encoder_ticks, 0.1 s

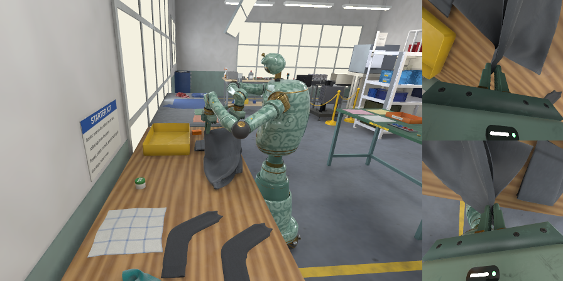R joints 101 -14 -91 96 130 -116 107, 303 121 1066, 13 -11 -99, 66 -74 16, 7. L joints 63 49 -45 112 124 -133 -39, 463 252 1063, 12 -11 -99, -65 74 -16, 9. Torso joints 376. Base. Camera 212 1569 1518, 16 -92 -36, -98 -18 2
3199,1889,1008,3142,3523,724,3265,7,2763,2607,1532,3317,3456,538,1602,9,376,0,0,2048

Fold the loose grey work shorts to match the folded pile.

3235,1894,1023,3147,3554,683,3222,8,2767,2644,1560,3350,3466,564,1650,5,375,0,0,2048
